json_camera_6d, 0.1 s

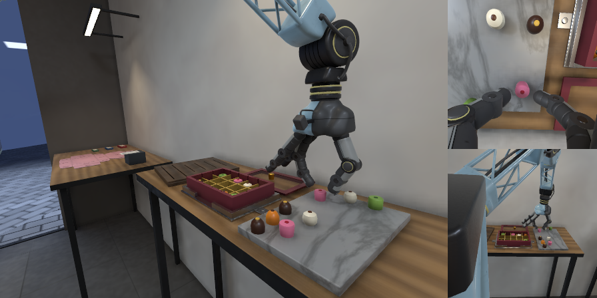R 217 70 494, 4 98 20, -60 -14 79, 34, tips 0 -30 176, 30 122 159, 0 27 178, -30 124 157. Camera 232, -6 -98 -18
{"arm": {"position": [0.217, 0.070, 0.494], "rotation": [-0.802, 0.152, -0.578, -0.596, -0.137, 0.791], "gripper": 0.034, "thumb": [0.000, -0.030, 0.176], "index": [0.030, 0.122, 0.159], "middle": [0.000, 0.027, 0.178], "ring": [-0.030, 0.124, 0.157]}}

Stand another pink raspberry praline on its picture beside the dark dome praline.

{"arm": {"position": [0.218, 0.082, 0.496], "rotation": [-0.802, 0.152, -0.578, -0.596, -0.136, 0.792], "gripper": 0.034, "thumb": [0.000, -0.030, 0.176], "index": [0.030, 0.125, 0.157], "middle": [0.000, 0.027, 0.178], "ring": [-0.030, 0.125, 0.157]}}
